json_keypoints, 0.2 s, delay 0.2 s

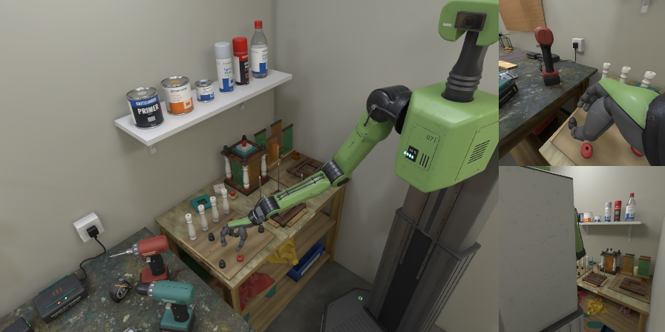R 556 -351 114, 46 27 -84, 61 -79 8, 42, tips 15 18 124, 24 75 125, 6 75 125, -10 40 66. Base. Camera 804 411 1067, -34 -74 -58, -89 45 -5
{"arm": {"points": [500.1, -384.1, 215.2, 537.0, -326.9, 111.6, 574.8, -375.7, 116.6], "thumb": [15.2, 18.3, 124.1], "index": [24.1, 74.9, 125.0], "middle": [6.2, 75.4, 125.0], "ring": [-10.2, 40.0, 65.7]}, "base": [0.0, 0.0, 0.000]}

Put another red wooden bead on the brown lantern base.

{"arm": {"points": [465.7, -391.8, 175.9, 495.4, -332.9, 71.0, 531.4, -383.9, 71.1], "thumb": [15.4, 17.9, 124.1], "index": [24.1, 75.0, 125.0], "middle": [6.1, 75.8, 125.0]}}
